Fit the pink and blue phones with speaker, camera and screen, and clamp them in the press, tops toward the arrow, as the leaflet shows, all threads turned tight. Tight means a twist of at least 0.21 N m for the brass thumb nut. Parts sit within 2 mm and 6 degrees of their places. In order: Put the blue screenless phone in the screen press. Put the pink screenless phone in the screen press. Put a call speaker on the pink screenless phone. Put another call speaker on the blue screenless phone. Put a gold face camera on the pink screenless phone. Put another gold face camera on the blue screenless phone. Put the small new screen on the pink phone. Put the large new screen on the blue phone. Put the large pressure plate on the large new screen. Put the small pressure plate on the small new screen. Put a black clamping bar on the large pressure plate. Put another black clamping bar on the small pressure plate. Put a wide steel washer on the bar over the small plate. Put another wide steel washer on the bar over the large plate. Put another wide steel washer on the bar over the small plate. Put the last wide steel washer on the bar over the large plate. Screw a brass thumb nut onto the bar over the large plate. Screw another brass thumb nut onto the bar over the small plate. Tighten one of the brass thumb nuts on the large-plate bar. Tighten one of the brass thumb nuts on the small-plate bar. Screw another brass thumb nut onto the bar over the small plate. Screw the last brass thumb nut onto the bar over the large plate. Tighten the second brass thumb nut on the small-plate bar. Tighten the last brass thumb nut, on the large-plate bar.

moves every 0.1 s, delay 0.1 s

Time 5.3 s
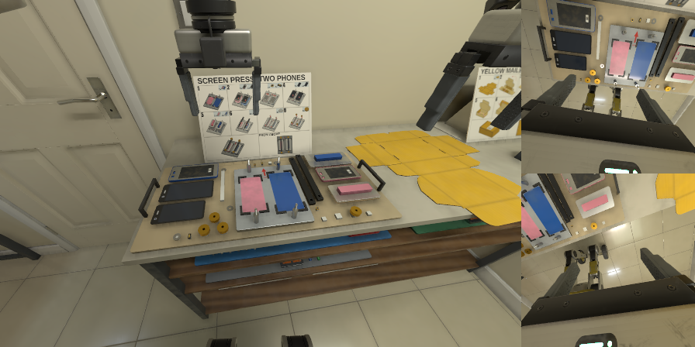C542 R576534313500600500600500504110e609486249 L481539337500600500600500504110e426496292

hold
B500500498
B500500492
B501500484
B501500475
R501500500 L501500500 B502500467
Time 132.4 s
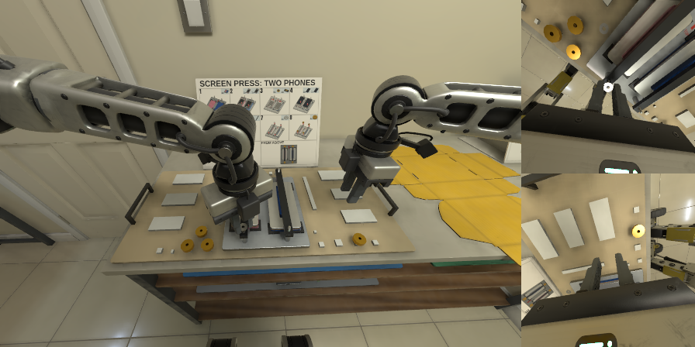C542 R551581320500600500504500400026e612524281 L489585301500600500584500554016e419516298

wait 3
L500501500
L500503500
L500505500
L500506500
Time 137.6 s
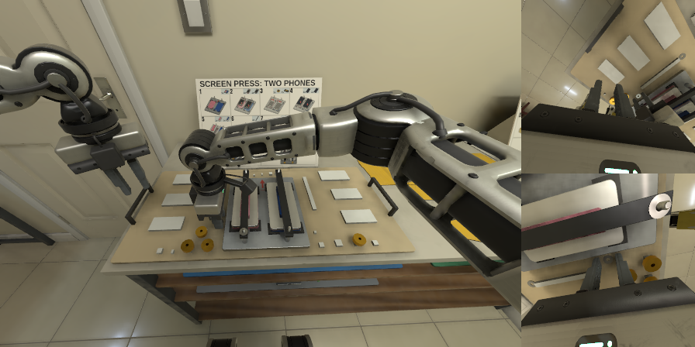C542 R472602315500600499504499400026e543532308 L433571315500600500584500554023e380520266

hold
hold
R500501500500500500487
hold
hold
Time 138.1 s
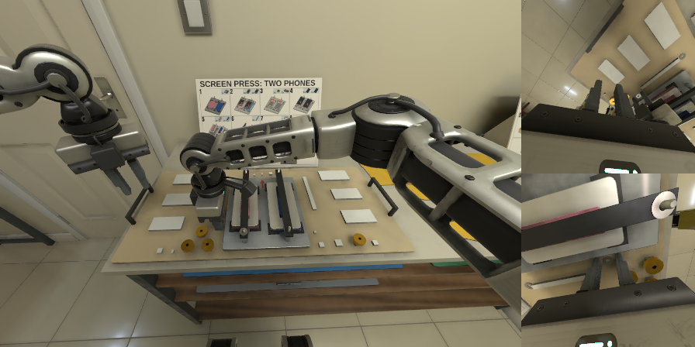C542 R472603315500600500504500400021e542533308 L433571315500600500584500554023e380520266

hold
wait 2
R500490500 L500497500
R501478500 L500495500
R503463499 L501499500
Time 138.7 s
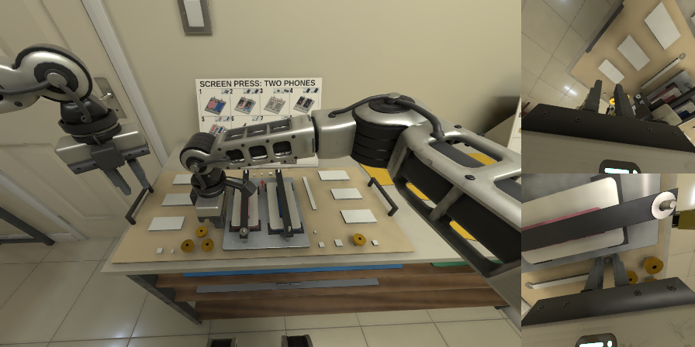C542 R472602315500600500504500400017e543532308 L433571315500600500584500554023e380520266

R508456497 L501504500
R525462492 L500504500
R542476486
R553489483
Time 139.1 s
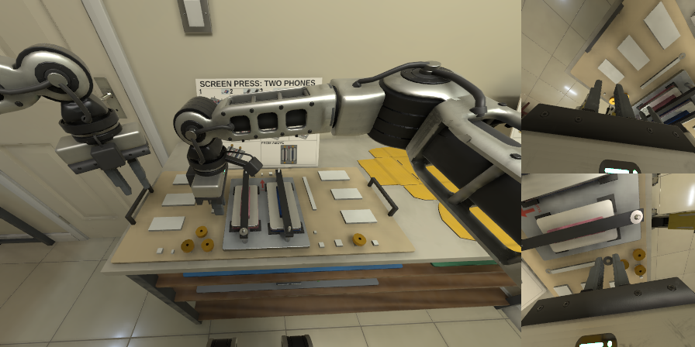C542 R477586314500600500504500400017e549523308 L433571315500600500584500554023e380520266

R555497483
R552501484500500499500
R547501485e545496488
R539502487e536498488
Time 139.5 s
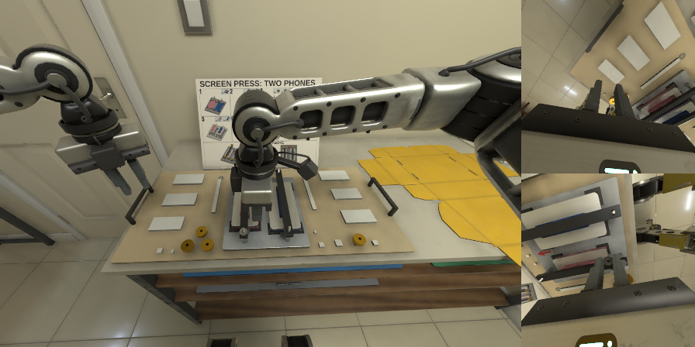C542 R499583307499600501504501400017e572521306 L433571315500600500584500554023e380520266

R531504489e530501489
R521508493e521502492
R512508497e511503496
R505505499
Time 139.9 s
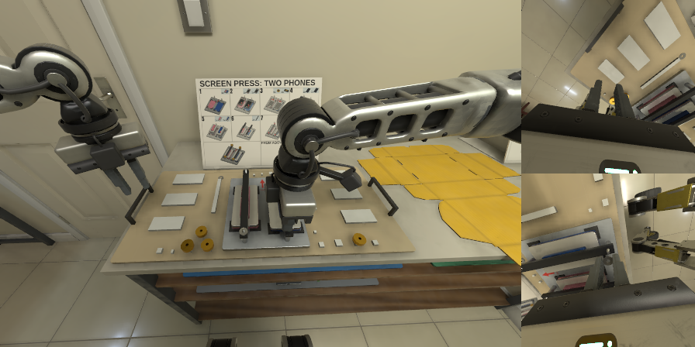C542 R513584302500600500504500400017e585520301 L433571315500600500584500554023e380520266

hold
hold
hold
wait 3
R500501500
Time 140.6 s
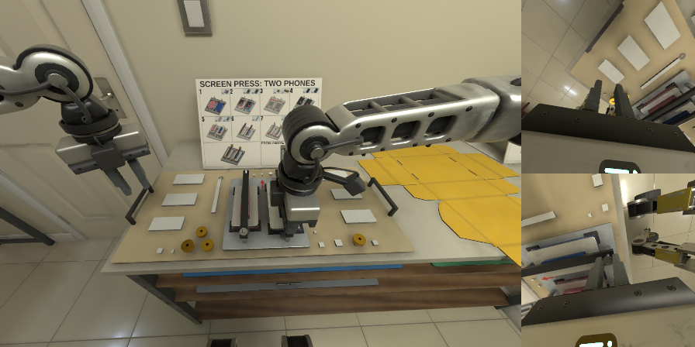C542 R514586302500600500504500400017e586521301 L433571315500600500584500554023e380520266

R500503500
R500504500
R500505500
R500506500
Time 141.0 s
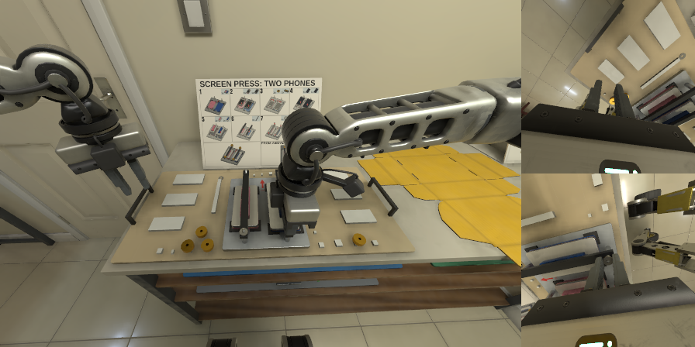C542 R514587302500600500504500400017e586522301 L433571315500600500584500554023e380520266

R500507500
R500507500
R500500500
R500498500
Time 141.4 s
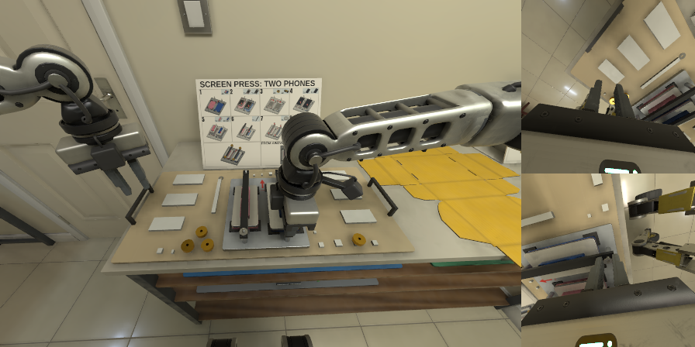C542 R514589302500600501504501400017e586523301 L433571315500600500584500554023e380520266

hold
hold
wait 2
R500501500
R500503500
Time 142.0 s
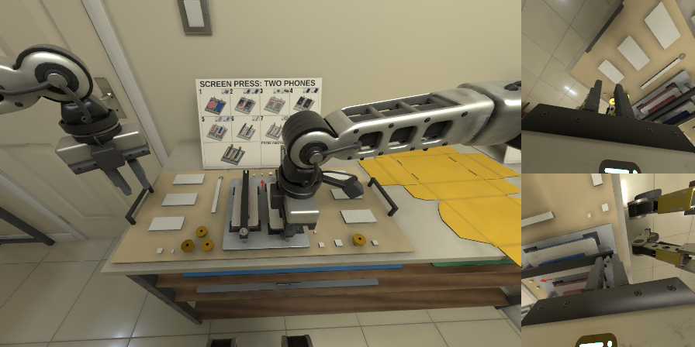C542 R514588302500600500504500400016e586522301 L433571315500600500584500554023e380520266

R500506500
R500506500
R500500500
hold
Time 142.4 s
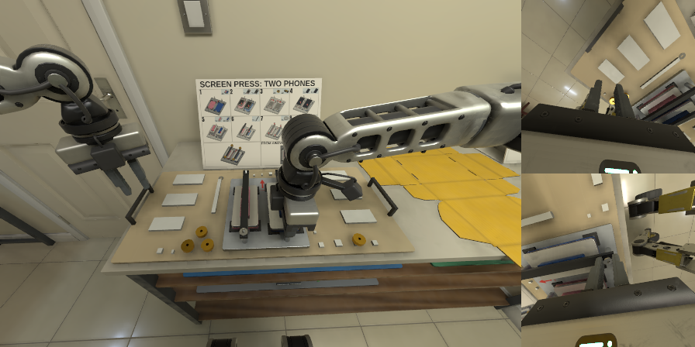C542 R514589302500600500504500400016e586523301 L433571315500600500584500554023e380520266

hold
hold
hold
hold
R500499500500500500507
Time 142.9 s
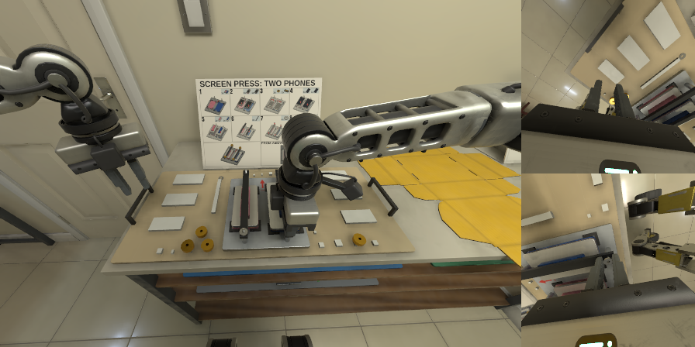C542 R514589302500600500504500400016e586523301 L433571315500600500584500554023e380520266

hold
hold
hold
R502491502 L507503509500503500503
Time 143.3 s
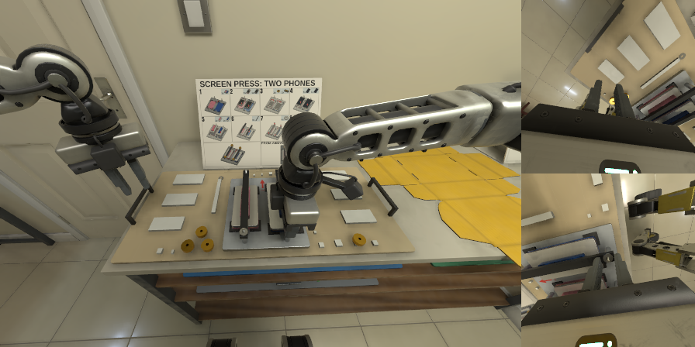C542 R514589302500600500504500400023e586523301 L433571315500600500584500554023e380520266

R507482508500499500503 L514505519500507500500
R520484522500497500500 L523508531500511500500
R532491535500495500500 L530511541500514500500
R539496542500494500500 L535513547500516500500
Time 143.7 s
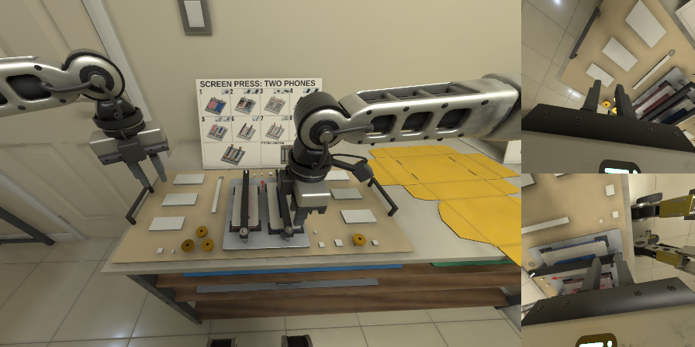C542 R520583309500600500507500400026e590521299 L440574325500600499590500544026e385519274

R541498544500494500500 L536513549501517500500
R540498542500494500500 L536513549501517500500e547503537
R536498539500494500500 L536515548501517500500
R530498533500495499500 L532520543501516500500
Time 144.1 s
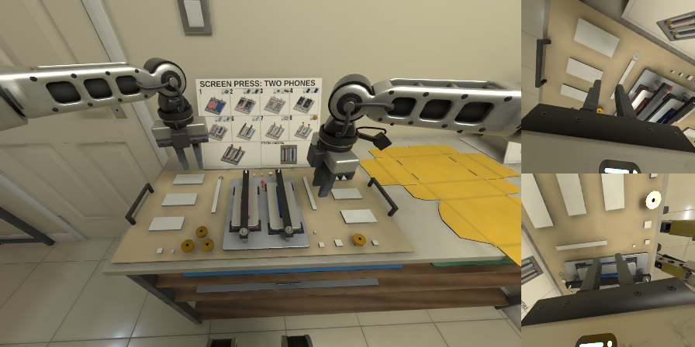C542 R537582327499600500516500401026e600524293 L455579345500600499598500520026e403521291

R524499527500496499500 L525526535501513500500
R517499519 L515530522501508500500
R511499512501498500500 L508530510
R505499506 L502525503
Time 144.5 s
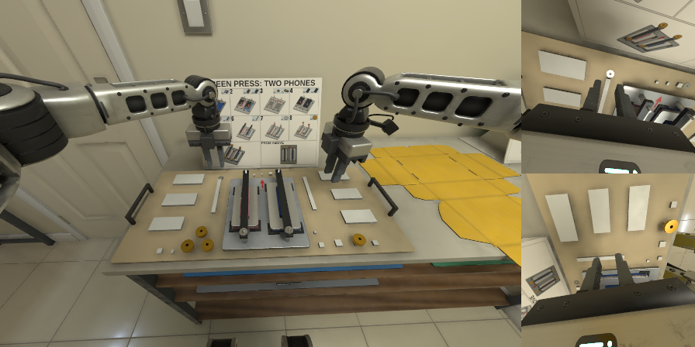C542 R546581337500600499521499402026e602525291 L464591357500600499600500504026e420527301

R502500502 L500517501
L499509501
hold
L500500500
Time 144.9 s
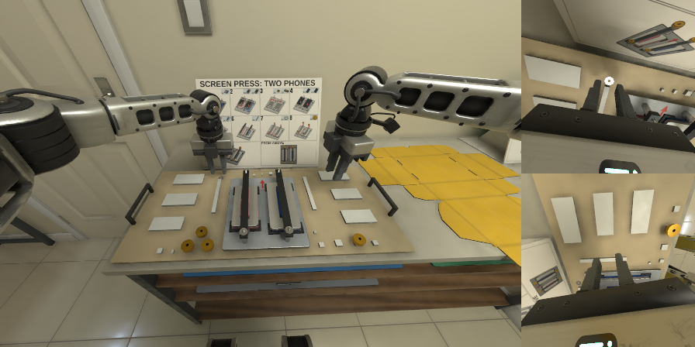C542 R547581338500600500522500402026e602525291 L464597358500600500600500504026e421531301

hold
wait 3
L501508500
L501515500
L501517500
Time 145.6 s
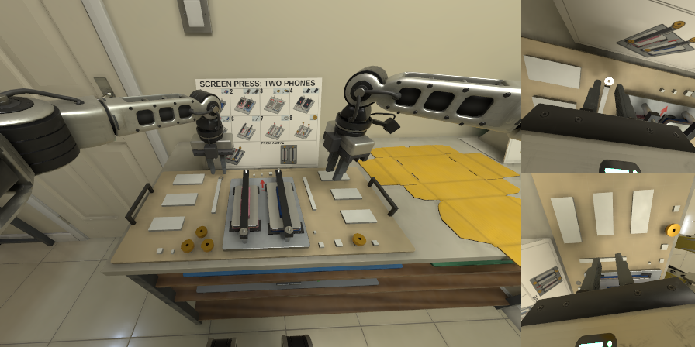C542 R547581338500600500522500402026e602525291 L465598358500600500600500505026e421532302

L501513500
L501507500
L500502500
hold
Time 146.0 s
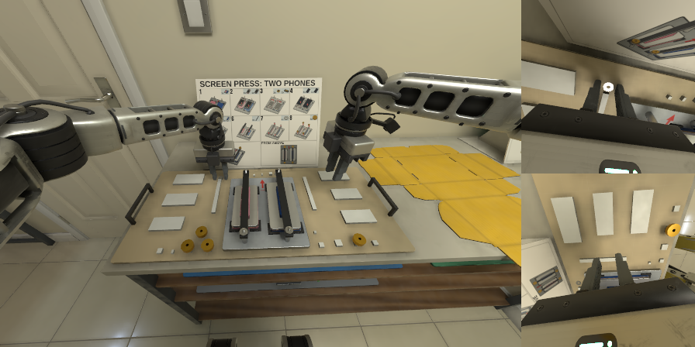C542 R547581338500600500522500402026e602525291 L465603358500600500600500504026e422535302

hold
L500501500
L500502500
hold
hold
L500502500500500500487
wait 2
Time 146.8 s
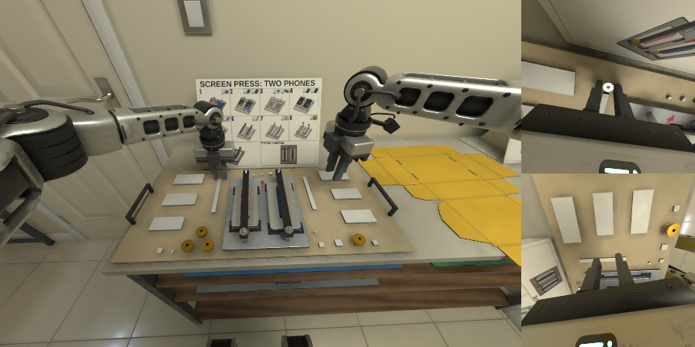C542 R547581338500600500522500402026e602525291 L465603358500600500600500504015e422535302

hold
hold
hold
L500490500
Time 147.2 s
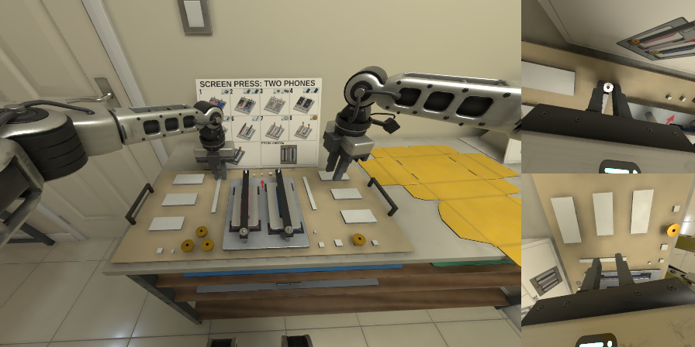C542 R547581338500600500522500402026e602525291 L465603358500600500600500505016e422535302

L500476500
L505459499
L512452495
L528462490
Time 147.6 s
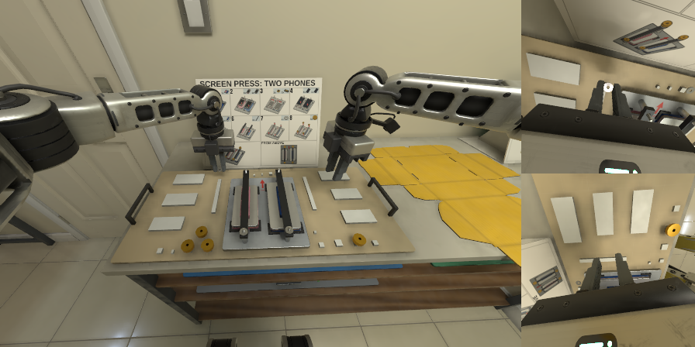C542 R547581338500600500522500402026e602525291 L466591358500600500600500505016e422530301

L541480485
L543495485
L535501488
L523506492e514498502
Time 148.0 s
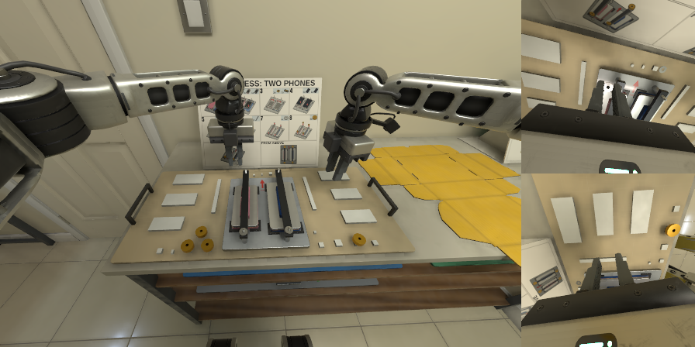C542 R547581338500600500522500402026e602525291 L482584352500600500600500505016e428525303

L514508495e508500501
L507505498
L502502499
hold
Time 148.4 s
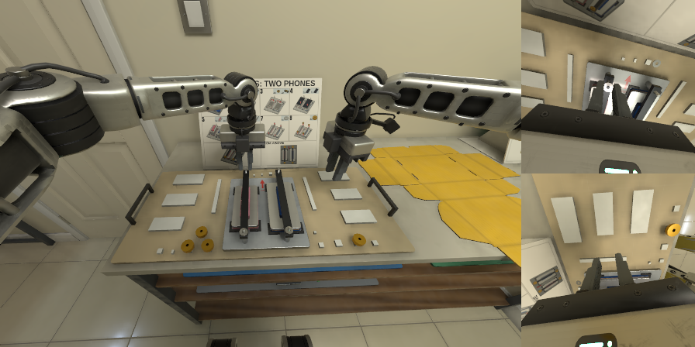C542 R547581338500600500522500402026e602525291 L487586350500600500600500505016e433525304

hold
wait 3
L500501500
L500503500
L500505500
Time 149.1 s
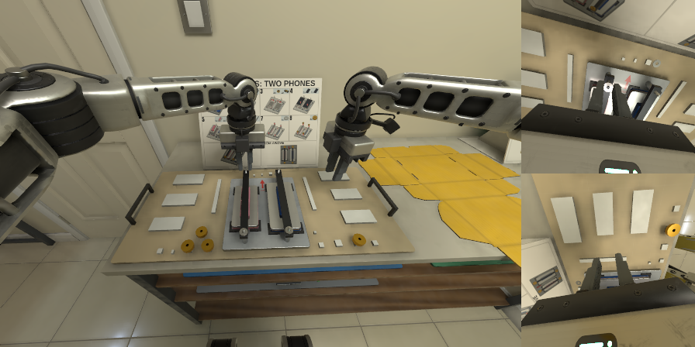C542 R547581338500600500522500402026e602525291 L487586350500600500600500505016e433525304

L500506500
L500506500
L500506500
L500506500
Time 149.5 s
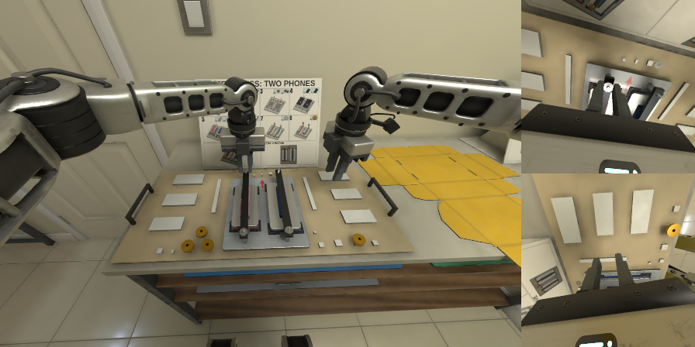C542 R547581338500600500522500402026e602525291 L487589350500600500600500505016e433526304

L500504500
hold
hold
L500500500500500500507
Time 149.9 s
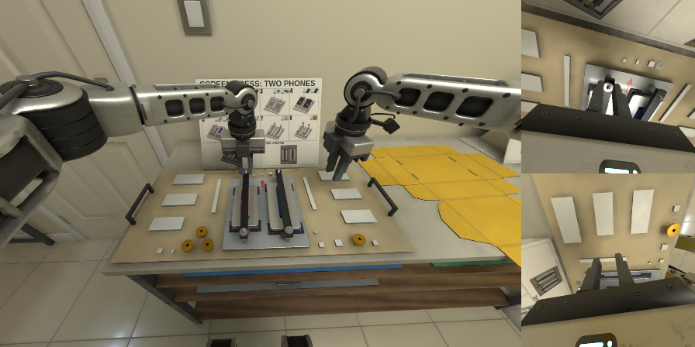C542 R547581338500600500522500402026e602525291 L487590350500600500600500505016e433527304

hold
hold
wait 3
R492501506 L499489499
R482501513 L496479494500497500515
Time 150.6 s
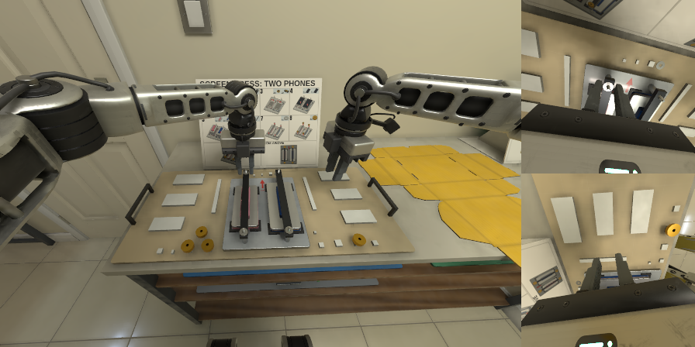C542 R547581338500600500522500402026e602525291 L487590350500600500600500505023e433527304

R471501521e471497520 L488480481500481500500
R464502526e461496524 L480489466500462500500
R460502529500500500500e456500524 L475495456500451500500
R459502530 L472498451499448499500
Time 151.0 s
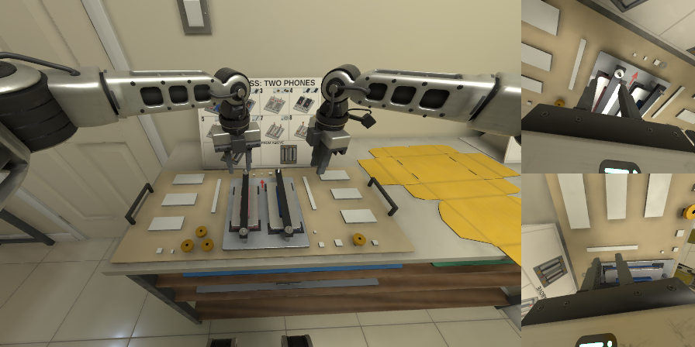C542 R536582346500600500522500402026e590524299 L483583342500600500595500532038e424522301

R462503529 L471499448499446499500e456486477
R464504526 L469499447499445500500
R470506522 L470498448499446500500
R477510518 L471498450499447500500
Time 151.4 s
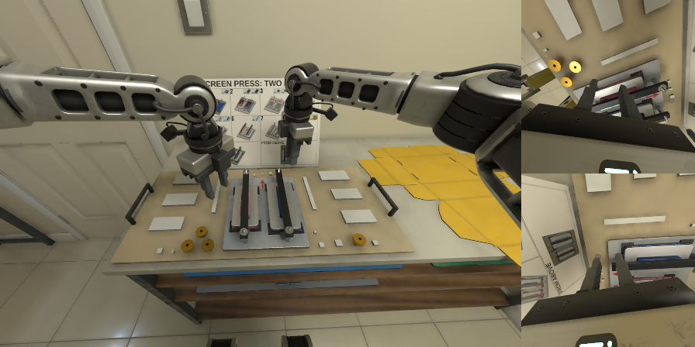C542 R520583358500600499522499402026e570526307 L471582321500600501545499589038e405516292

R486513512 L475499456499454500500
R494513506 L480499463499462500500e478495477
R498509502 L485499473499472500500
L490500481499480500500
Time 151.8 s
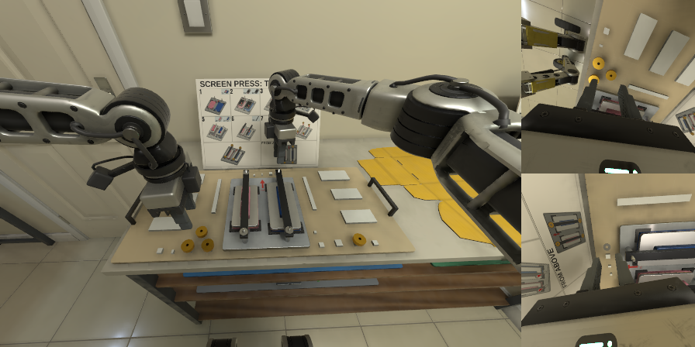C542 R513588363500600499522499402026e559529309 L460581302500600501480499598038e392514280

L494500490499489500500
hold
L500500499
hold
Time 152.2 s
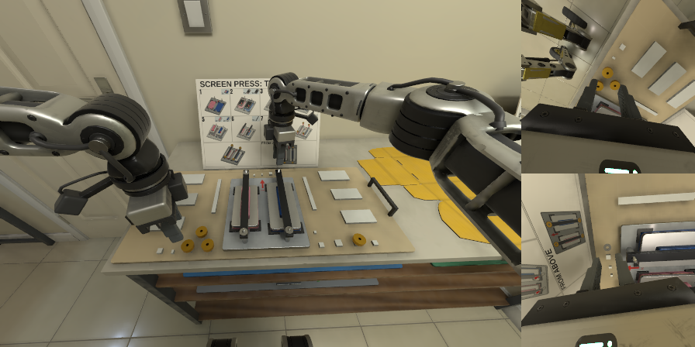C542 R512589363500600500522500402026e559530309 L457581297501600500461500592038e389514276

hold
hold
R501508500
R501516501
R501521501
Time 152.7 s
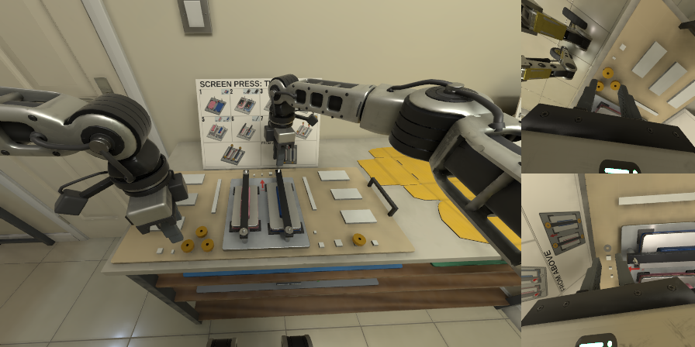C542 R513591363500600500522500402026e559530309 L457581297500600500462500592038e389514277

R500522501
R500522500
R500520500
R500515500
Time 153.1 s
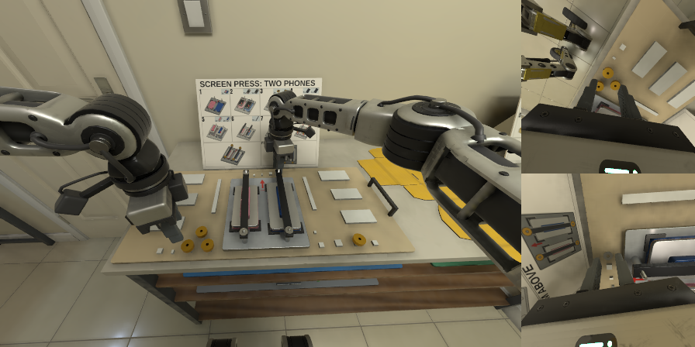C542 R513600364500600500522500402026e559535309 L457581297500600500462500592038e389514276

R500510500
R500505500
hold
hold
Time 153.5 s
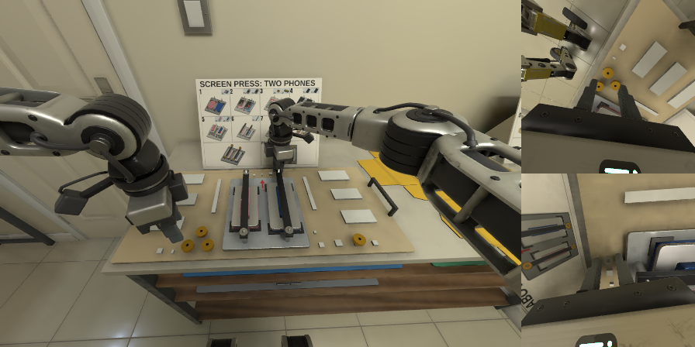C542 R513603364500600500522500402026e558537309 L457581297500600500462500592038e389514277

R500501500500500500487
hold
hold
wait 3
R500492500
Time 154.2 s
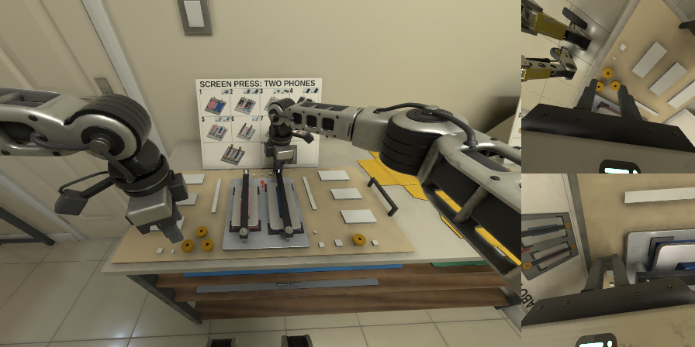C542 R513603364500600500522500402017e558537309 L457581297500600500462500592038e389514277

R500481500
R500467500
R500460497
R500462489
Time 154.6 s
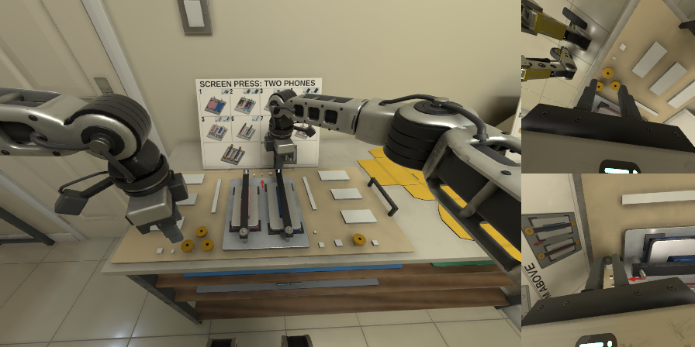C542 R513596364500600500522500402016e559534309 L457581297500600500462500592038e389514276

R499471480
R499485475
R499498476
R500506483
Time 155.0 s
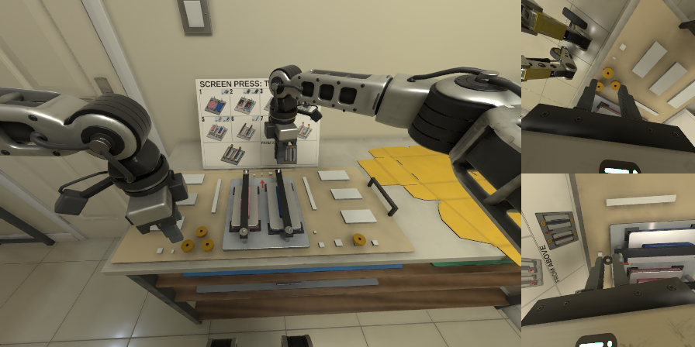C542 R513584356500600500522500402016e566526308 L457581297500600500462500592038e389514277

R500508491
hold
R500502499
hold
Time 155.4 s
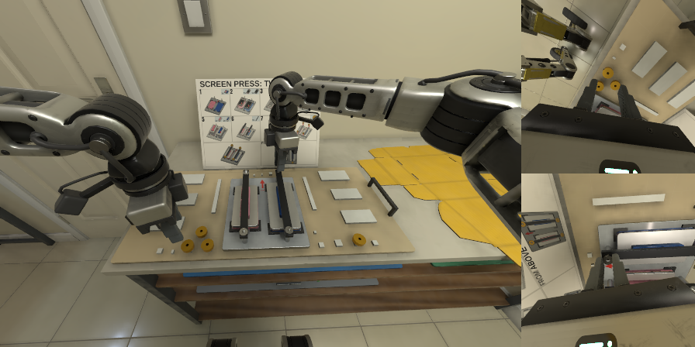C542 R512586351500600500522500402016e569527307 L457581297500600500462500592038e389514276

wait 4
R500501501
R500502501
R500504501
R500505500
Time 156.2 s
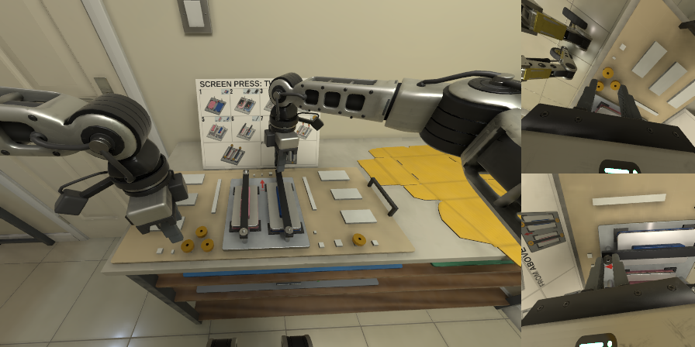C542 R512587352500600500522500402016e569527307 L457581297500600500462500592038e389514276

R500506500
R500508500
R500510500
R500499500
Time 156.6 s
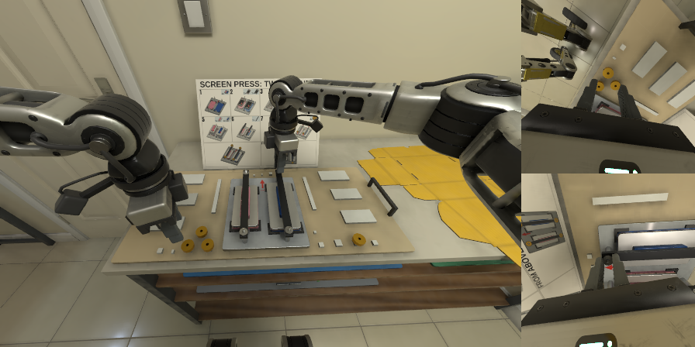C542 R512588352500600500522500402016e569528307 L457581297500600500462500592038e389514277

hold
hold
hold
hold
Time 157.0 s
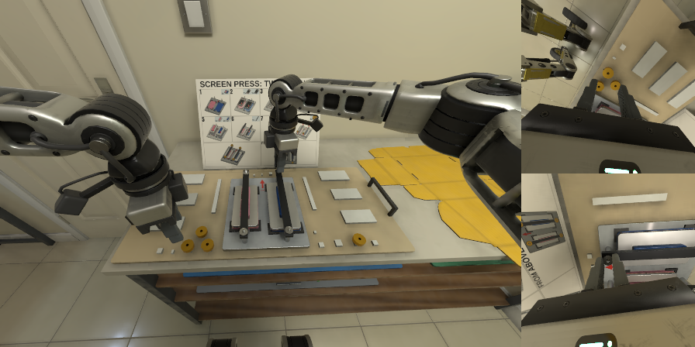C542 R512587352500600500522500402016e569528307 L457581297500600500462500592038e389514277

hold
R500501500
R500503500
R500505500
R500507500
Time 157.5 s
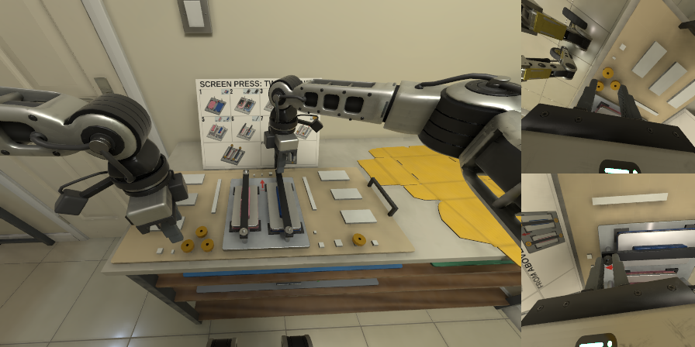C542 R512588352500600500522500402016e569528307 L457581297500600500462500592038e389514277

R501506500
R501503500
hold
hold
R501500500500500500510
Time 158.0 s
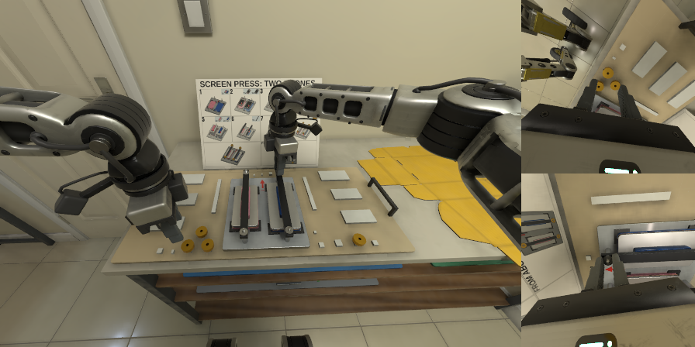C542 R512590352500600500522500402016e569529307 L457581297500600500462500592038e389514277

R501500500500500500507
hold
R499500500
hold
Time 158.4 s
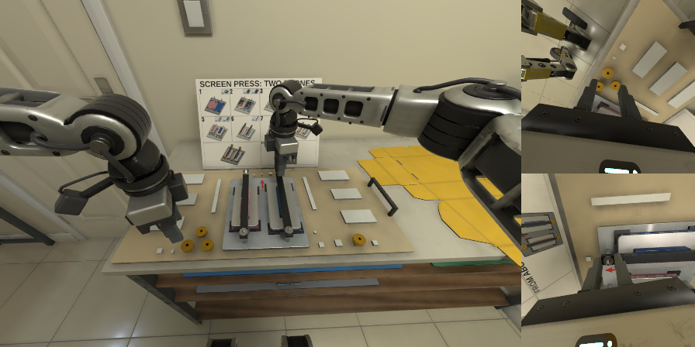C542 R513590352500600500522500402023e569529307 L457581297500600500462500592038e389514276

hold
hold
L493497505
R500498500 L484494511
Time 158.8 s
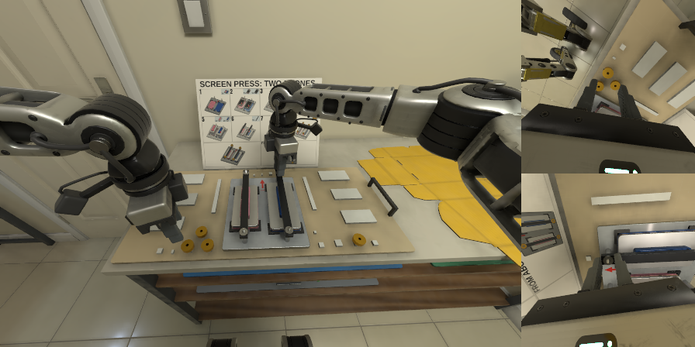C542 R512590352500600500522500402023e569529307 L457581297500600500462500592038e389514276

R498489498 L475490519
R495480494500501500513 L469487524
R483482479500502500500 L467486524
R470490464500504499500 L468487523
